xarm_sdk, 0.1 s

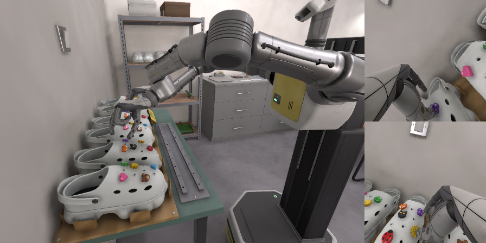R 809 -176 130, 30 46 -84, 91 12 39, 24, tips 14 24 134, 16 80 136, 7 47 81, -11 44 71. L 785 151 146, 25 50 -83, -89 -22 -40, 26, tips 14 -21 135, 16 -78 136, 7 -47 81, -11 -43 71. Camera 586 731 430, -3 -92 -39, -100 3 -1
right.set_servo_cartesian([809.1, -176.0, 130.1, 155.2, -22.6, 107.4])
right.set_gripper_position(193)
right.move_thumb(14.2, 23.9, 134.1)
right.move_index(16.2, 80.2, 135.7)
right.move_middle(6.9, 47.1, 80.5)
right.move_ring(-10.7, 43.9, 70.7)
left.set_servo_cartesian([785.2, 151.5, 146.4, -153.9, 22.9, -65.5])
left.set_gripper_position(211)
left.move_thumb(13.6, -20.7, 134.6)
left.move_index(16.1, -78.4, 135.9)
left.move_middle(7.1, -46.8, 80.5)
left.move_ring(-10.7, -43.4, 71.1)

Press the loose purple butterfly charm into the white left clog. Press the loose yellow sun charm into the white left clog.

right.set_servo_cartesian([798.4, -182.4, 148.4, 157.3, -21.0, 106.7])
right.set_gripper_position(370)
right.move_thumb(11.2, 1.9, 134.1)
right.move_index(16.1, 81.6, 135.7)
right.move_middle(6.9, 47.1, 80.6)
right.move_ring(-10.7, 44.2, 70.4)
left.set_servo_cartesian([768.1, 154.3, 164.1, -155.0, 21.7, -66.3])
left.set_gripper_position(353)
left.move_thumb(11.6, -5.7, 133.6)
left.move_index(16.1, -81.4, 135.8)
left.move_middle(7.1, -46.8, 80.6)
left.move_ring(-10.7, -43.8, 70.7)
